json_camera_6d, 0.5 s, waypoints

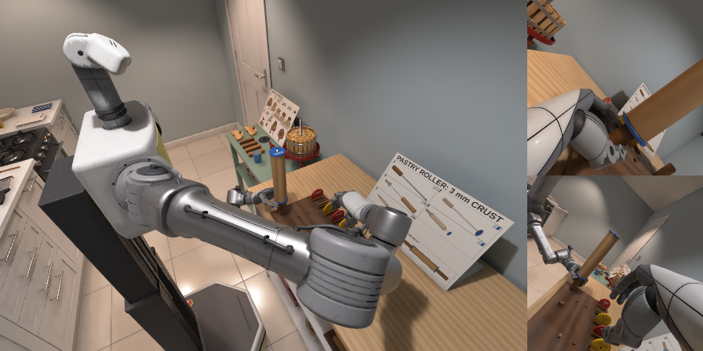R 252 128 840, 1 47 88, -34 -83 44, 47, tips 13 19 134, 26 83 135, 7 83 136, -11 43 71. L 77 122 1152, 67 41 -62, -73 50 -46, 24, tips 15 -28 134, 25 -68 135, 6 -69 135, -11 -68 132. Base. Camera 1752, -10 -77 -63
{"right": {"position": [0.252, 0.128, 0.840], "rotation": [-0.941, 0.305, -0.149, -0.340, -0.829, 0.444], "gripper": 0.047, "thumb": [0.013, 0.019, 0.134], "index": [0.026, 0.083, 0.135], "middle": [0.007, 0.083, 0.136], "ring": [-0.011, 0.043, 0.071]}, "left": {"position": [0.077, 0.122, 1.152], "rotation": [-0.122, -0.762, -0.636, -0.728, 0.504, -0.464], "gripper": 0.024, "thumb": [0.015, -0.028, 0.134], "index": [0.025, -0.068, 0.135], "middle": [0.006, -0.069, 0.135], "ring": [-0.011, -0.068, 0.132]}, "base": [0.000, 0.000, 0.000]}

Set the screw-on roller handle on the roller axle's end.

{"right": {"position": [0.325, 0.207, 0.842], "rotation": [-0.906, 0.334, -0.260, -0.411, -0.548, 0.729], "gripper": 0.047, "thumb": [0.013, 0.019, 0.134], "index": [0.026, 0.082, 0.135], "middle": [0.007, 0.082, 0.136], "ring": [-0.011, 0.043, 0.071]}, "left": {"position": [0.077, 0.124, 1.153], "rotation": [-0.120, -0.761, -0.637, -0.728, 0.504, -0.465], "gripper": 0.010, "thumb": [0.012, -0.061, 0.122], "index": [0.022, -0.050, 0.128], "middle": [0.006, -0.058, 0.130], "ring": [-0.011, -0.062, 0.130]}, "base": [0.000, 0.000, 0.000]}
